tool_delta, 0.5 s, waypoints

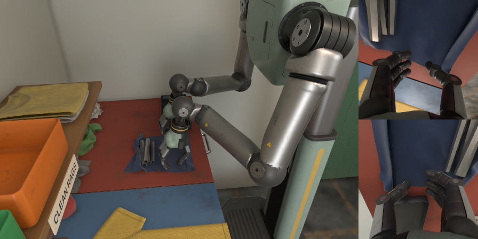R -53 673 938, -17 98 -4, -96 -18 -24, 30, tips 0 -25 145, 23 23 147, 0 23 147, -23 23 147. L -41 674 751, -18 98 -5, 95 19 25, 30, tips 0 25 145, 23 -23 146, 0 -23 147, -23 -23 146. Base. Camera 1511, -1 54 84, 100 3 0

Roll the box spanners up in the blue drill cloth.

R502491513500500500499t500500500i500500500m500500500r500500500 L498509512500500500501t500500500i500500500m500500499r500500500 B500500500
